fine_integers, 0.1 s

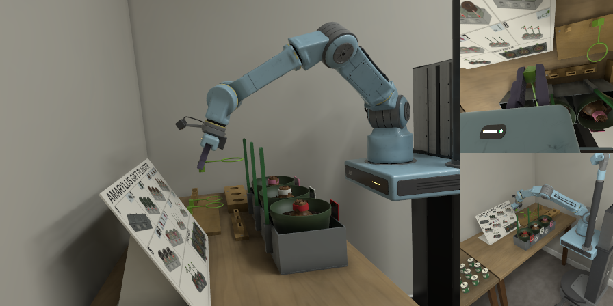R 725 202 240, 43 0 -90, 1 -100 1, 15. Base. Camera 685 1058 369, -5 -99 -12, -99 6 -9
72481,20162,23953,30586,142,6944,1543,0,0,0

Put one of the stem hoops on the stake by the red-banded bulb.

69360,23643,26587,30642,233,6787,0,0,17,-1
